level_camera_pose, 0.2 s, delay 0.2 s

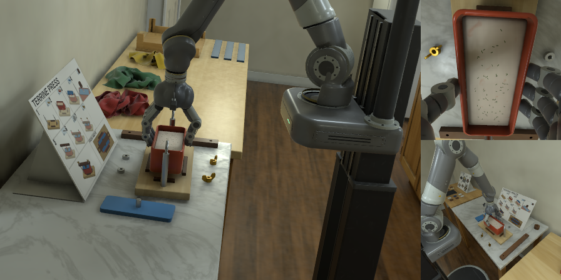R -44 696 1703, -1 100 6, -100 -1 2, 84, tips 0 -54 176, 30 54 178, 0 54 178, -30 54 178. Base. Camera 1654, 4 38 93, 99 -11 0
R489674676499600506400499502084t500500500i500500500m500500500r500500500 B500500500

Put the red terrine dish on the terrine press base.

R489674675499600508400499501070t500527496i500485499m500485499r500485499
